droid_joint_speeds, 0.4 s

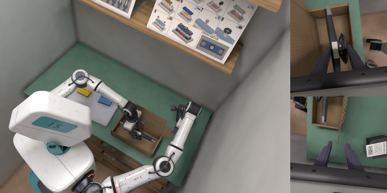R joints 98 28 -76 47 -92 107 -85, 602 -280 1063, -2 9 -100, 97 25 0, 41. L joints 101 2 -105 81 -77 63 1, 463 -113 935, 7 -25 -97, -97 -25 0, 50. Torso joints 364. Base. Camera -1 -392 2179, 47 29 -83, 68 -72 14

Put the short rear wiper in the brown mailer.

[0.00, 0.00, 0.00, 0.00, 0.00, 0.00, 0.00, 0.68, -0.10, -0.03, -0.10, -0.03, -0.07, -0.12, -0.02, 0.69, 0.000, 0.000, 0.000, 0.000]
